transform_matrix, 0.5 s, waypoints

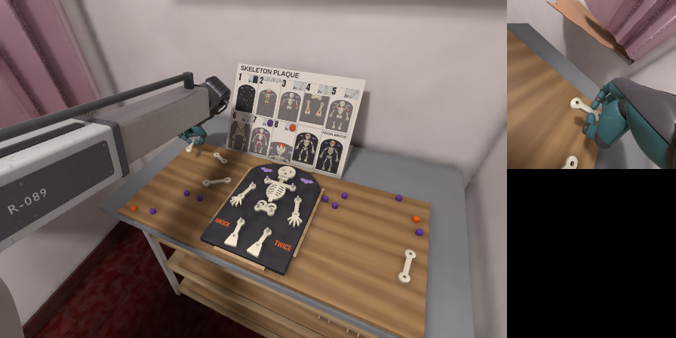R 664 403 822, 0 -1 -100, -40 92 -1, 0, tips 17 37 104, 19 59 104, 7 32 74, -8 29 68, -17 31 60. Base. Camera 297 -323 1382, 49 57 -66, 72 -69 -6
matrix: -0.916 -0.402 -0.003 0.664 -0.402 0.916 -0.013 0.403 0.008 -0.010 -1.000 0.822; gripper: 0.000; thumb: 0.017 0.037 0.104; index: 0.019 0.059 0.104; middle: 0.007 0.032 0.074; ring: -0.008 0.029 0.068; little: -0.017 0.031 0.060
base: 0.000 0.000 0.000

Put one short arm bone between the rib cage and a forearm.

matrix: -0.996 0.085 -0.019 0.696 0.085 0.996 -0.031 0.212 0.016 -0.033 -0.999 0.827; thumb: 0.018 0.040 0.102; index: 0.020 0.056 0.102; middle: 0.007 0.032 0.075; ring: -0.008 0.029 0.066; little: -0.016 0.031 0.061
